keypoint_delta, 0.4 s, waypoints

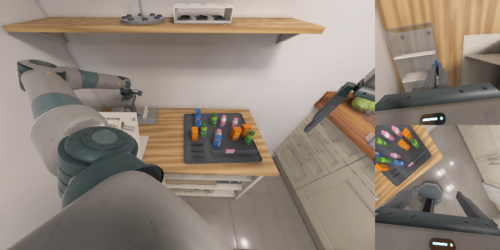R 389 260 183, 0 100 0, 71 0 -71, 128. L -375 623 670, 0 100 0, 8 0 -100, 8. Base. Head 45 47. Camera 717, 0 73 68, 100 0 0

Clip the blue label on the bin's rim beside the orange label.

R500500500500500500500500500 L501522500498501508499500492 B500500500 E499500
